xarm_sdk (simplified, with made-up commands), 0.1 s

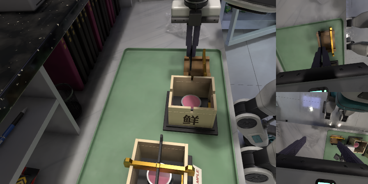R 318 -194 327, 0 0 -100, 0 100 0, 128. L 418 -21 88, 1 -1 -100, -100 -2 -1, 5. Base. Camera 430 560 529, 21 -65 -73, -97 -20 -11
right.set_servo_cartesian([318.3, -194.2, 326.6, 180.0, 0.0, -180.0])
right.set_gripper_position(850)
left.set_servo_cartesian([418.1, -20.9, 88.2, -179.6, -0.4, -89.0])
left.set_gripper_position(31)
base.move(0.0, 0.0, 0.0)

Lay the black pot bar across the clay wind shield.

right.set_servo_cartesian([317.9, -193.8, 326.5, 180.0, 0.0, -180.0])
left.set_servo_cartesian([416.6, 17.1, 123.8, -180.1, -0.1, -88.5])
left.set_gripper_position(2)
base.move(-0.2, 0.0, 0.0)
